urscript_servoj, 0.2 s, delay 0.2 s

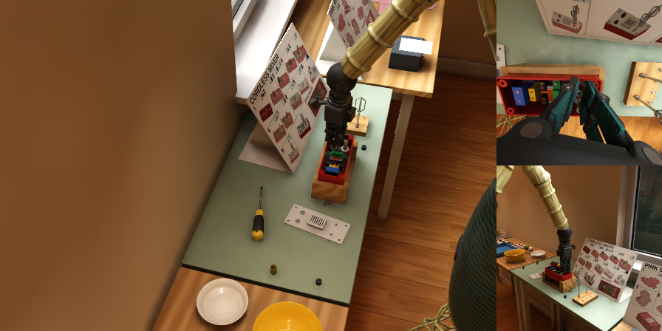R joints 150 23 -1 121 -38 -31 28, 614 -349 124, 1 0 -100, -13 -99 0, 13. Torso joints 625. Base. Camera 286 888 1393, 31 -60 -74, -91 -42 -4
servoj([2.6099, 0.3948, -0.0224, 2.1112, -0.6631, -0.5497, 0.4832])
rq_move(224)
set_torso([0.625])
set_base([0.000, 0.000, 0.0000])

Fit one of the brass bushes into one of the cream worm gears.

servoj([2.6069, 0.3933, -0.0237, 2.1133, -0.6641, -0.5438, 0.4847])
rq_move(234)
set_base([0.000, 0.000, 0.0003])
